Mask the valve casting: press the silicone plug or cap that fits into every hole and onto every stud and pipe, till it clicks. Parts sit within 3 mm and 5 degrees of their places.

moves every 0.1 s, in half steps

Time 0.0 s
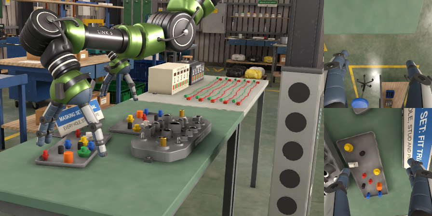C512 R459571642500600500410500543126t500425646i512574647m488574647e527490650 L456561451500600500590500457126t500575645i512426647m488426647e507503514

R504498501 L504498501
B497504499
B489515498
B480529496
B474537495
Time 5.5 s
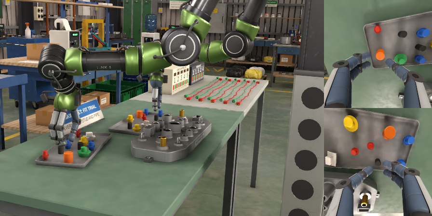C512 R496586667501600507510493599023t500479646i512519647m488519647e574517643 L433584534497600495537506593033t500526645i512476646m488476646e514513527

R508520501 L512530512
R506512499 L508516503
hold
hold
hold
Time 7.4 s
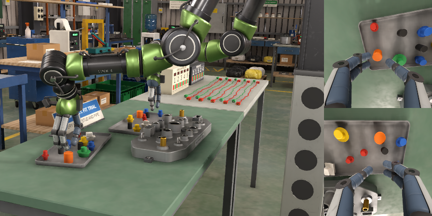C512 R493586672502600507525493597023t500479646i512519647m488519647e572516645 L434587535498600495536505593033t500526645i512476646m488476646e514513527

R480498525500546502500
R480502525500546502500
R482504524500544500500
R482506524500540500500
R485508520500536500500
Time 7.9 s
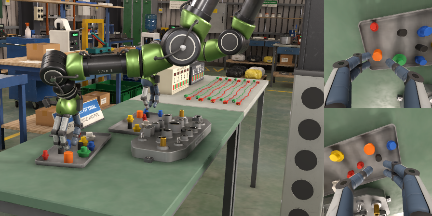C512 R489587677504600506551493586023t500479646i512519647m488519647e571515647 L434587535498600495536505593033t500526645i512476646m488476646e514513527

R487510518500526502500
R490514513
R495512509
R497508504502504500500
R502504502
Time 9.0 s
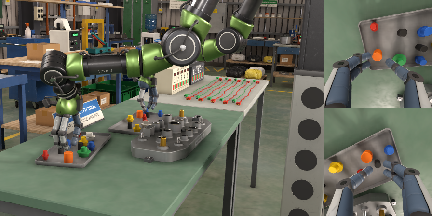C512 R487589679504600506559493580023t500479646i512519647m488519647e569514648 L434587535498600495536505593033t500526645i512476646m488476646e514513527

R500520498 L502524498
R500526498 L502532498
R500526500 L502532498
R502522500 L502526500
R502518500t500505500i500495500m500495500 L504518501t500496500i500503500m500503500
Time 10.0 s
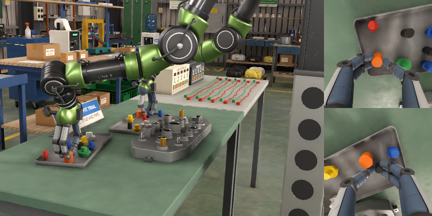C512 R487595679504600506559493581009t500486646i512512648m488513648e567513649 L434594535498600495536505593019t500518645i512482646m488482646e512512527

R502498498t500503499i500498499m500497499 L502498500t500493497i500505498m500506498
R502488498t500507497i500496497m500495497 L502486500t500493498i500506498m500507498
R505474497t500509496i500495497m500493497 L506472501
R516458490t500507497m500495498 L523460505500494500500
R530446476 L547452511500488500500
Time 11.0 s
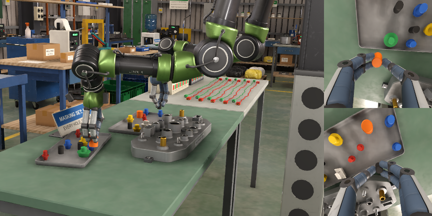C512 R501582666504600506558493581006t500488645i512511647m488512647e584520638 L454582540499600495513505599015t500516645i512484646m488483646e536520529

R600470410t500508497 L622468534500452500500
R602474408 L621472532500452500500
R602478408 L621472532500450500500
R602480408498500500500 L623474532500452500500
R602484408 L625476532502452500500
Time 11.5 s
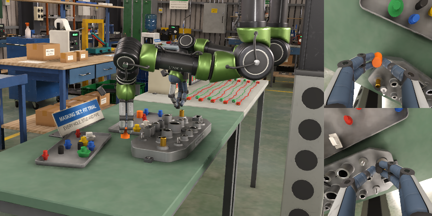C512 R520577648504600506558493581006t500488645i512511646m488511646e606522627 L477577547501600494481506598015t500516645i512484646m488483646e564521530

R602488408 L627480533502452500500
R600494412 L627484533502454500500
R591500420 L617490531500460500500
R577506430 L603496527500466500500
R556512448 L576506519500478500500
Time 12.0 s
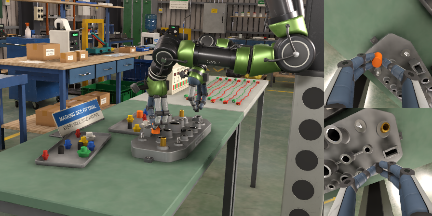C512 R538577632504600506558493581006t500488645i512511646m488511646e627518622 L500575553502600495455506589015t500516645i512484646m488483646e589515524

R537518467 L551514512500486500500
R519516483 L525514506
R507512493
R503506496 L504506501
hold
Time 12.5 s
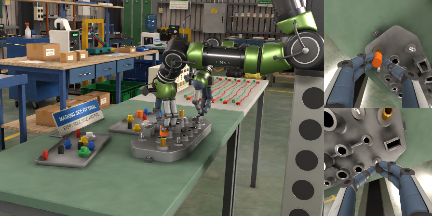C512 R541579629504600505558493581006t500488645i512511646m488511646e633517623 L504577554502600495451506587015t500516645i512484646m488483646e594512519

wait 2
L500500500
hold
R500500500
R498500500 L498502500
hold
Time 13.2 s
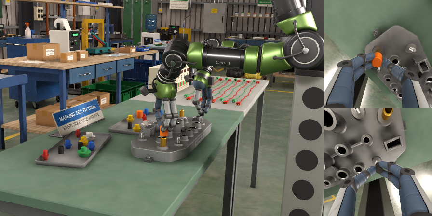C512 R541579629504600505558493581006t500488645i512511646m488511646e633517623 L504577554502600495451506587015t500516645i512484646m488483646e594512519

hold
hold
R498508498t500511495i500491497m500491497 L498506498500500498500t500491497i500507498m500509497
R498514498t500522488i500483492m500483492 L496512497501500496500t500480491i500516495m500518493
R496522497t500532479i500474486m500474486 L496520497t500469482i500525489m500527487
R498526498t500532479i500472484m500473485 L498528498t500469481i500525488m500527486
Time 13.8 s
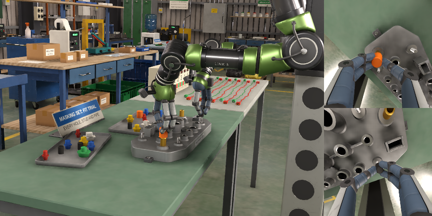C512 R540581629504600505558493581002t500491643i512511646m488510646e632517623 L504578553504600495452506587013t500515644i512485646m488484646e593513520

R498530498t500529481 L500534498t500469481i500526487m500528486
R500532500t500528483i500471484 L500538500
R500538500t500527483i500471483 L500540500
R500546500t500528482i500472485 L500540500
R500552500 L498536500
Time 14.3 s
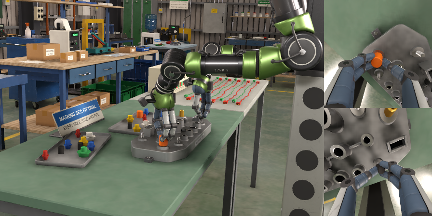C512 R540584629504600505559494581000t500494641i512513647m488510645e632517623 L504585553504600495452506587013t500515644i512485646m488484646e592513521

R500556502498500498500 L498534500
Rt500525485 L500534500t500468481m500527487
L500530500498500498500
R501528508 L500516500
R503506510t500522488i500467483m500483490 L500502498
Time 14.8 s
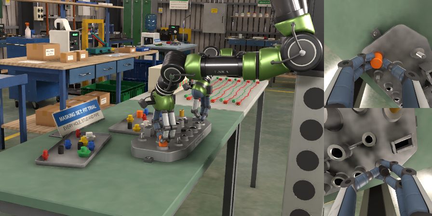C512 R540588627504600505559494581000t500497638i512516648m488495639e630517624 L504586553504600496451506587013t500515643i512485645m488483645e591513520

R504496511m500491495 L500496498
R504494511 L500494498
hold
hold
hold
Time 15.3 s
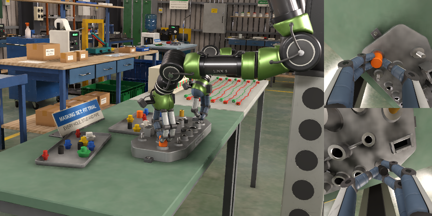C512 R540587628505600504558494581000t500496639i512516648m488494639e631517623 L504585553505600495452506587014t500515643i512485645m488483646e592513520

Rt500524485m500492495
hold
hold
R503498508 L500496500
L500494500
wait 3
R505490509t500520489i500471485m500496497
R505482509t500515494i500475489m500499500
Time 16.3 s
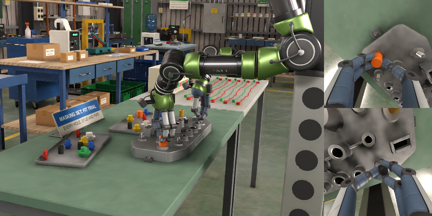C512 R540586628505600504558494581000t500495640i512516648m488494639e631517623 L504585553505600495452506587014t500515643i512485646m488483646e592513520

R505472509t500510497i500480491m500504502
R503466508t500508498i500482493m500506503
R503470505t500505499i500482493
R500476500t500499501i500486494m500507503
R500484498t500498502i500486495m500507503
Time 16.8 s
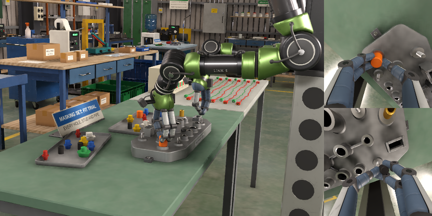C512 R540581629505600505559494581000t500497641i512519649m488497641e632517623 L504585553504600495452507587014t500515643i512484646m488483646e592513521

Rt500498502m500509504
Rt500498502i500487495
hold
Rt500497501
hold
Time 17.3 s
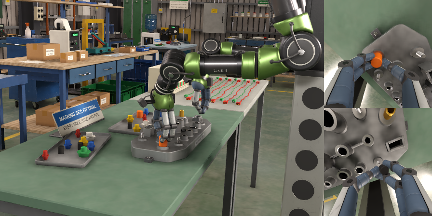C512 R540580629505600505559494581000t500496641i512519649m488497641e632517623 L504585553504600495452507587014t500515643i512484646m488483646e592513521

Ri500487495
Rt500497502
hold
hold
R501504496509508505500
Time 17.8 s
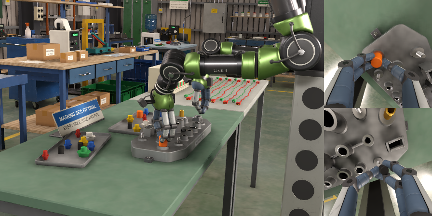C512 R540580629505600505559494581000t500496642i512519649m488497641e632517623 L504585553504600495452507587014t500515643i512484646m488483646e592513520

R501508494519516509500
R499512492526526514500
R499514490532532517500
R497514490532534519500
R496514489531532521500i500488496
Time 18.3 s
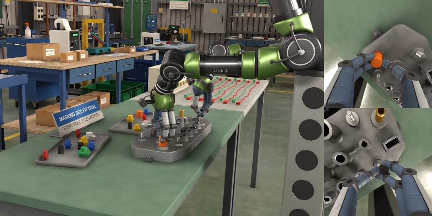C512 R540583628499598522573485567000t500496642i512519649m488497641e638515629 L504585553504600495452507587014t500515643i512484646m488483646e592513520

R495510491m500508503
R497504493513512510500
hold
R500500498502502502500
hold
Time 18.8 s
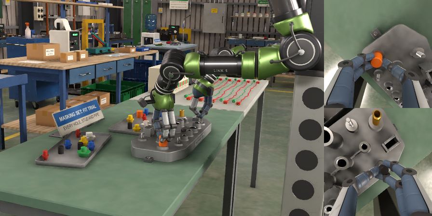C512 R539584627495595529578485560000t500496642i512519649m488497641e639514636 L504585553504600495452507587014t500515643i512484646m488483646e592513521

hold
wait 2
R502504498
R502510498
R502514498
R500516500
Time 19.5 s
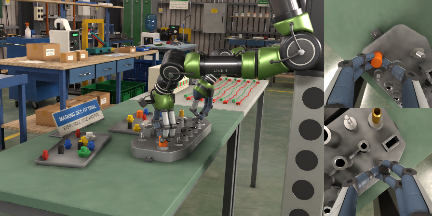C512 R539585627495595529578485560000t500496642i512519649m488497641e639514636 L504585553504600495452507587014t500515643i512484646m488483646e592513521

R500514500
R500516500
R502516500
R502514498
hold
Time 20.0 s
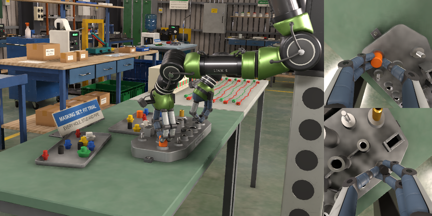C512 R539588627495595529578485560000t500496642i512519649m488497641e639514635 L504585553504600495452507587014t500515643i512484646m488483646e592513521

hold
R500500500
hold
hold
hold
Rt500499501i500494498m500504502
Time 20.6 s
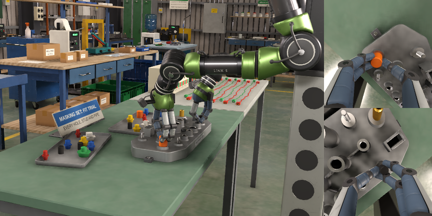C512 R539588627495595529578485560000t500496642i512519649m488497641e638514635 L504585553504600495452507587014t500515643i512484646m488483646e592513521

Rt500501500i500499500m500501500
Rt500498500i500501500m500502500
Rt500496500i500502499m500503500
Rt500494501i500503499m500505501
Rt500488502i500505498m500516503
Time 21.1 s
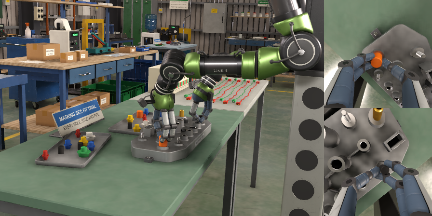C512 R539588627495595529578485560000t500496640i512523649m488497640e638514635 L504585553504600495452507587014t500515643i512484646m488483646e592513520

Rt500483504i500506497m500527506
Rt500481505i500502498m500527507
Rt500488503i500499499m500522506
R500500502500500500500i500497500m500515504
R502500500m500506502
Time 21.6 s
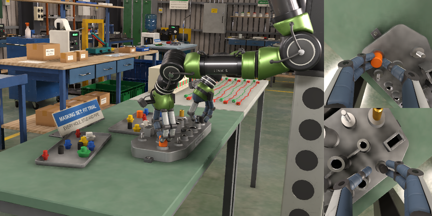C512 R539588627495595529578485560032t500476645i512525647m488525647e638514635 L504585553504600495452507587014t500515643i512484646m488483646e592513520

R506500501m500499500
hold
R506500501m500496499
hold
hold
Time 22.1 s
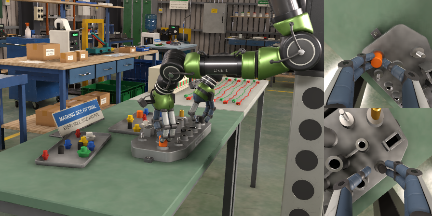C512 R540589627496596529578485560031t500476645i512524647m488524646e639514635 L504585553504600495452507587014t500515643i512484646m488483646e592513521

hold
R503490505493500495500
R507480509483500491500
R510466514473500488500
R512458518470500485500
R519462523468500485500 Lt500469482i500528486m500529486
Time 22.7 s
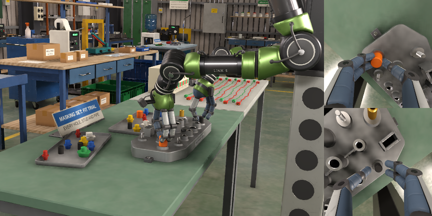C512 R541585629501598519578487562031t500476645i512524647m488523646e640514629 L504585553504600495452507587014t500515643i512484646m488483646e592513521

R522472528472498486500
R525488526479498491500
R521500521
R516510513
R511516506t500501500
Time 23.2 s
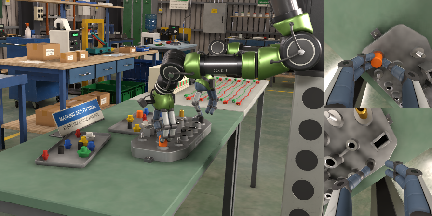C512 R545582633506600506577492564034t500473645i512524647m488523646e638514620 L504585553504600495452507587014t500515643i512485646m488483646e592513520

R510524503
R508530503t500504500
R508528503
Rt500504501
Rt500504501
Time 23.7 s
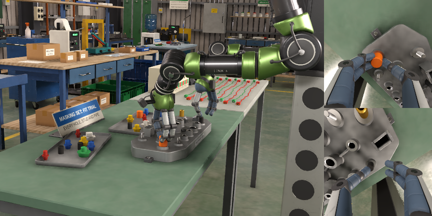C512 R544583632504600504577494564032t500474645i512524647m488523646e638514620 L504585553504600495452506587014t500515643i512485646m488484646e592513520

hold
R511524506t500504501
Rt500504502
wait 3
R508512503503500496500t500502501i500496500m500496500 L500498500t500475488i500521491m500522491
R502502500500500498500t500504499i500497499m500498499 L500500500500500500500t500491497i500507498m500508498
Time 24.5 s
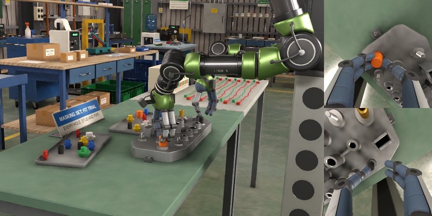C512 R544583632503600504577495564030t500475646i512522647m488522646e638514619 L504585553504600495452506587014t500516644i512485646m488483646e592513520

R500500498500500500500t500507498i500495498m500496499 Lt500501500i500499500m500499500
R498498498t500510497i500495498m500496499 L500498500t500502500i500498500m500498500
R492492499i500496499m500496499 L500488500t500503499i500498499m500497499
R484484500 L498476500i500498499
R464480501502500498500 L478466499t500502500
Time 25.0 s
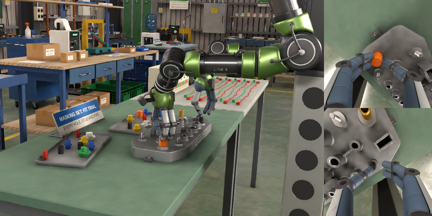C512 R543581632503600504577495564017t500483643i512517645m488517645e638515620 L503583553504600495452506587022t500519643i512481646m488479646e592513521

R443480500t500505499i500497500m500497500 L454464499t500502502i500498500m500499500
R415484500i500497500m500497500 L417472500500502500500t500499501i500503500m500504500
R395488499500498498500t500495503i500503502m500503502 L389484500t500489496i500510497m500510497
R379492500 L368494501500504500500t500500501i500500501m500501501
R371494499500496498500i500504501 L359502499500504500500t500497500i500502500m500503500
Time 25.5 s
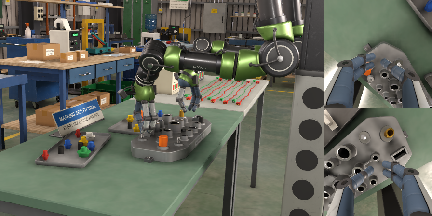C512 R526579632504600504576494565020t500481645i512518647m488518647e624519625 L486579553504600495453506588015t500516643i512484645m488484646e579518525

R369498499500496500500 L355506499500506500500t500506503i500495502m500496502
R369500497500494500500t500499500 L357508499
R373504498 L357510499500506502500
R373508498500496500500 L359510499
R373512498500496500500 L357514499498506502500
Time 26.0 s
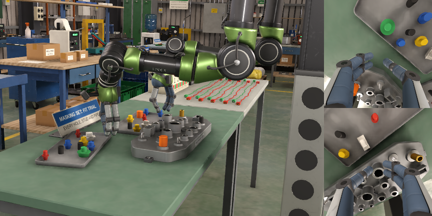C512 R501580632505600504574493567022t500480646i512519646m488519647e599522630 L458581553504600495456506589022t500520645i512481646m488481647e552522530

R373514499500496500500 L357516497
R375520500500496500500 L359520497498504502500
R381524499500496500500 L365522498500504502500
R395530499 L381524501500504502500
R415534500 L397524501
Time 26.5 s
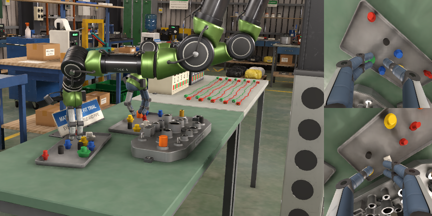C512 R477585632506600505572492569022t500480646i512519646m488519647e575518632 L432586553504600494458507591022t500520645i512481646m488481647e525518533

R441534499500498502500 L427524499500502502500
R465530501 L452522499
R486522500 L476516498
L490508501
R500504500
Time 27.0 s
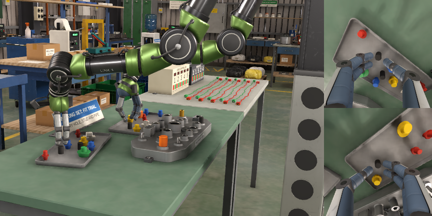C512 R471590632505600505572493569022t500480646i512519646m488519647e565514633 L423590553503600494459507591022t500520645i512481646m488481647e513513533

hold
hold
hold
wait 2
R504498503 L506498501
R506498503 L506496501
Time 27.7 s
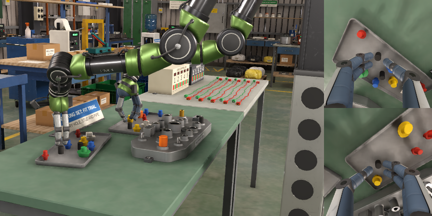C512 R471590632505600505572493569022t500480646i512519646m488519647e565514633 L423590553503600494459507591022t500520645i512481646m488481647e513513533

L506496501
hold
hold
hold
R504508499 L504508503500502500500
R506518499502500500500 L504518503
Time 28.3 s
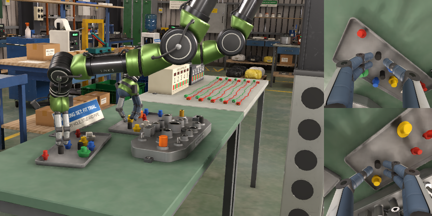C512 R471590632505600505572493569022t500480646i512519646m488519647e565514633 L424590553503600494459507591022t500520645i512481646m488481647e514513533

R506526499 L504526503
R504526499 L504526503
R502522500 L504522501500500502500
R502516500t500505500i500496500m500495500 L504516501t500496500i500504500m500504500
R502512500i500495500 L502510500t500495500m500505500
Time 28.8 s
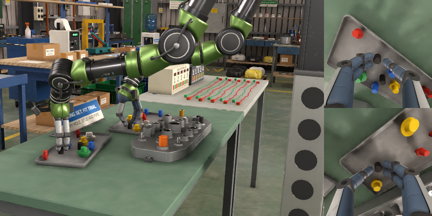C512 R471595632505600505572492569018t500482646i512518647m488517647e564514633 L424595553503600494460507591019t500518646i512483646m488482647e512512534

Rt500506500m500494500 L502506500t500495500i500505500m500505500
R504504501t500506500i500495500m500494500 Lt500495500i500505500m500505500
Rt500506500i500495500m500494500 Lt500495500i500505500m500505500
Rt500501500i500495500m500494500 Lt500495500i500505500m500505500
R504498501t500503498i500498499m500497498 L502496500t500499499i500501499m500501499
R504492501t500507496i500496498m500495497 L504486501t500496498i500503498m500503498
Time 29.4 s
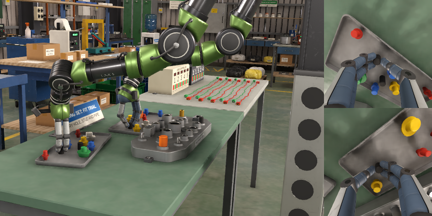C512 R472596632505600506572492569009t500486646i512513647m488511648e564514633 L424596553502600494460507591009t500514646i512487647m488488647e512512534

R504482501t500510495i500495497m500494496 L506474501t500492496i500506497m500506497
R510468501t500509496m500494497 L523460507t500491496
R519458505t500508497i500494497 L545452513500502500500i500506498m500506498
R539450510i500494498m500493498 L575450523500506500500i500507498
R557448514 L601452529500508500500
